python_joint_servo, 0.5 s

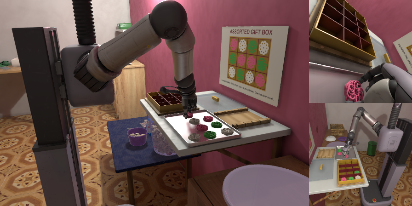R joints 131 35 31 126 -114 -14 50, 423 -30 22, 0 0 -100, 60 80 0, 24, tips 13 13 104, 13 64 105, 5 36 59, -8 34 53. Torso joints 701. Base. Camera 102 -879 382, 20 93 -32, 97 -22 -4
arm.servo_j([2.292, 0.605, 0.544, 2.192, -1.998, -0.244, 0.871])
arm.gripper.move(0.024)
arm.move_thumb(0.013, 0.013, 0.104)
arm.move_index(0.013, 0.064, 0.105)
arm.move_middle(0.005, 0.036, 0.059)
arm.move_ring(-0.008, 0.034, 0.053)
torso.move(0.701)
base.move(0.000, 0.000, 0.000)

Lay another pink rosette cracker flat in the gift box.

arm.servo_j([2.498, 0.375, 0.526, 2.197, -1.715, -0.145, 0.876])
arm.gripper.move(0.009)
arm.move_thumb(0.013, 0.018, 0.104)
arm.move_index(0.013, 0.060, 0.104)
arm.move_middle(0.005, 0.036, 0.057)
arm.move_ring(-0.008, 0.035, 0.052)
